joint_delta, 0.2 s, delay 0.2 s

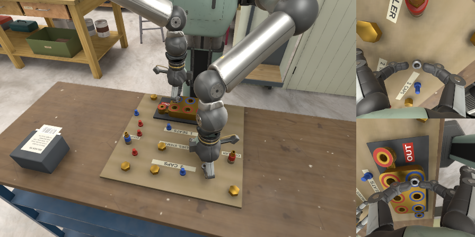R joints 110 12 -115 124 -62 6 20, 364 -30 65, -2 0 -100, -100 2 2, 13, tips 0 -18 129, 23 93 137, 0 13 130, -23 93 137. L joints 98 13 -121 66 -65 20 -11, 634 124 19, -2 -1 -100, 92 39 -2, 26, tips 0 23 129, 23 -103 129, 0 -21 130, -23 -103 129. Torso joints 744. Base. Camera 1013 140 618, -68 -18 -71, -24 97 -2

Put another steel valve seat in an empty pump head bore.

R496499498498501496498497t500501499i500500500m500498499r500500500 L500499500498500501499500t500500500i500500499m500500500r500500500
